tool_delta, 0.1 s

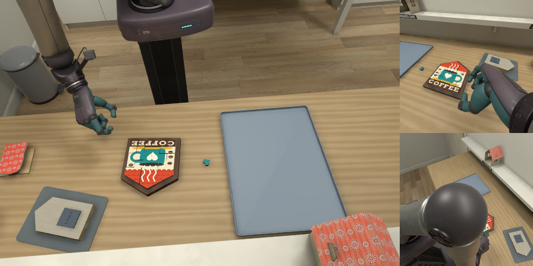R -279 647 471, 57 82 -1, -2 0 -100, 18, tips 17 24 106, 17 70 107, 6 43 74, -10 40 66, -21 39 60. Base. Camera 750, -3 83 55, 100 4 0

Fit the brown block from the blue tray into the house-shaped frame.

R508493492500500500512t498489504i498512505m500500500r500500500l501500500 B500500500
